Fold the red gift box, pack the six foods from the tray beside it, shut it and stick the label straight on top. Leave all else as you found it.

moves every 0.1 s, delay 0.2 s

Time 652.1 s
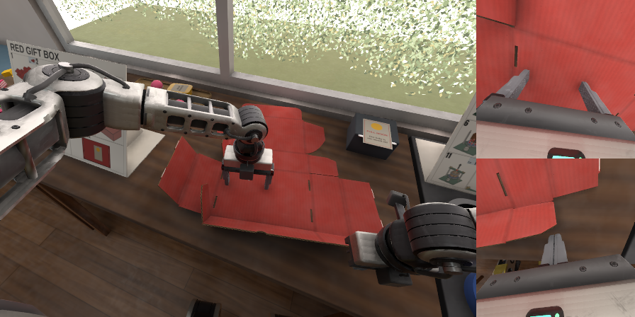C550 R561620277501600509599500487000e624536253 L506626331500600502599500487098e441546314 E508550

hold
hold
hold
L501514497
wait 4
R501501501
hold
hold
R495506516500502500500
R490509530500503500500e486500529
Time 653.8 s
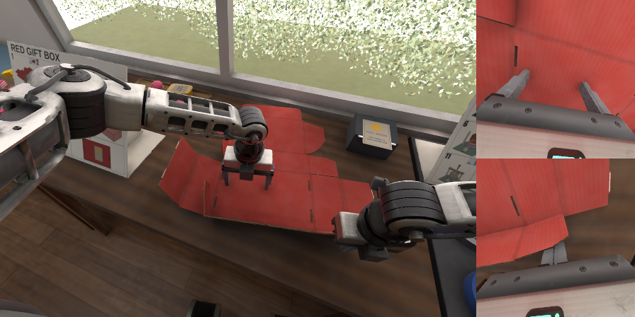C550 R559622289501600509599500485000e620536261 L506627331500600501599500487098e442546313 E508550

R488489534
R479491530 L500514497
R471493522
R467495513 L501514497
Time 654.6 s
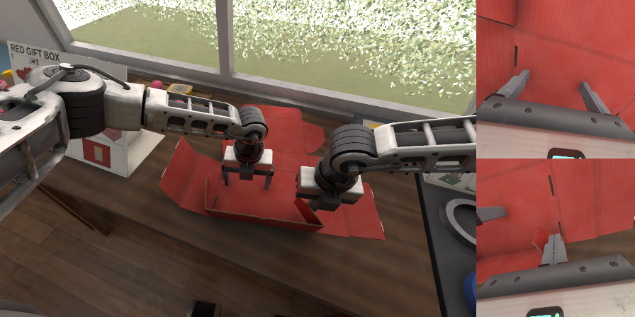C550 R542615307501600509599500485000e605533279 L506627331500600501599500487098e441546313 E508550

R484508491 L500514497
R494504506 L501514497
R504497527
R511491543
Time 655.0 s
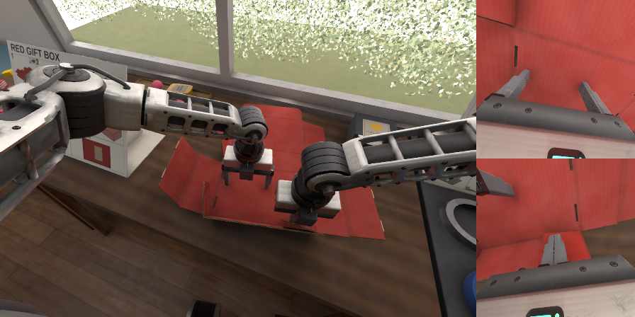C550 R532618302501600509599500485000e598536285 L506627331500600501599500487098e441546314 E508550

R520490547
R528494542
R537499535
R544503530
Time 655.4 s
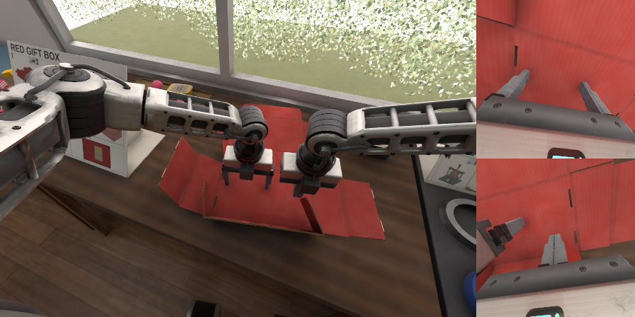C550 R538614318501600509599500485000e598534285 L506627331500600501599500487098e441546313 E508550

R548505527
R547506526
R542505524
R535504520
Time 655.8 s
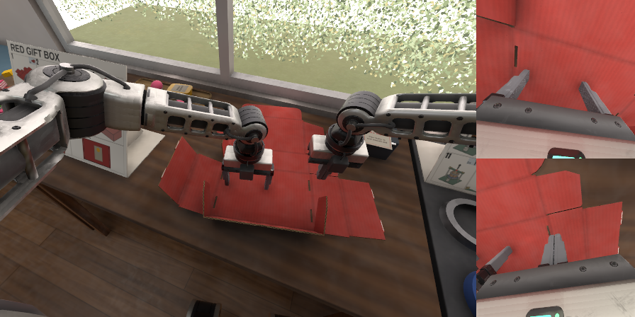C550 R557615331501600509599500485000e604534280 L506627331500600501599500487098e441546313 E508550

R526503515
R517503510
R508502505
hold
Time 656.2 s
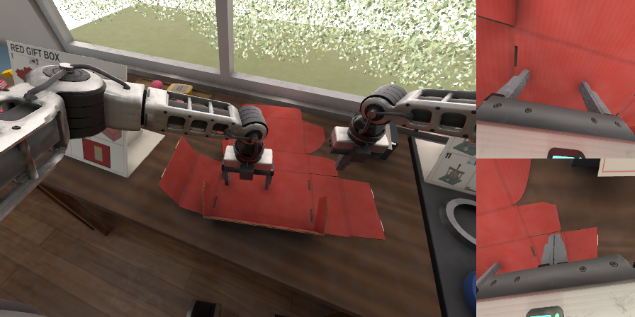C550 R571616338501600509599501485000e607536277 L506627331500600501599500487098e441546313 E508550

R501501501500501500500
hold
hold
hold
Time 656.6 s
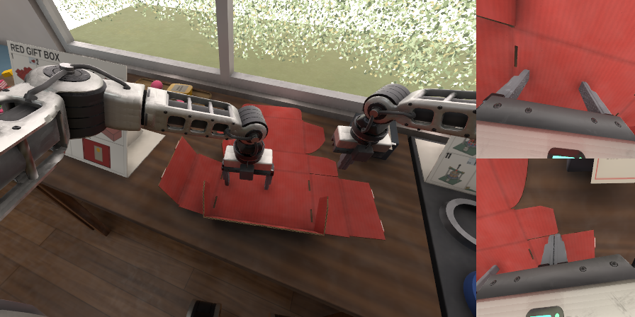C550 R572617339501600509599500484000e607536277 L506627331500600501599500487098e441546313 E508550

hold
hold
hold
R499502501
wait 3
R511516507e497504502
R519530512
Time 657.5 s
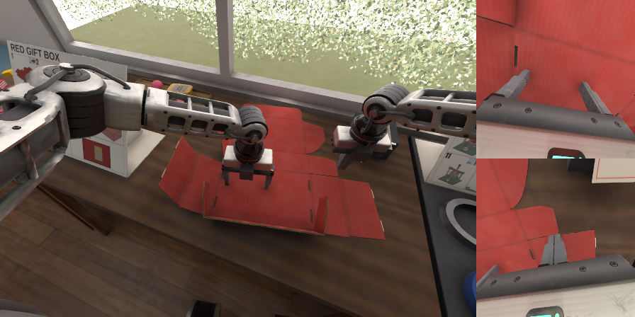C550 R572617339501600509599500484000e607536277 L506627331500600501599500487098e441546313 E508550

R515528509
R504517504
R497507502
R494503501
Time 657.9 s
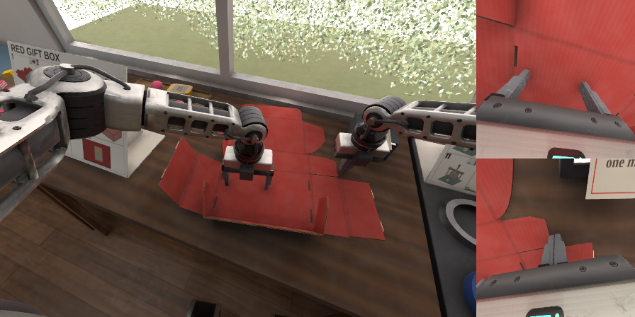C550 R577626342501600509599500484000e605540278 L506627331500600501599500487098e441546313 E508550

R494501502
hold
R494497502 L500514497
R493492502
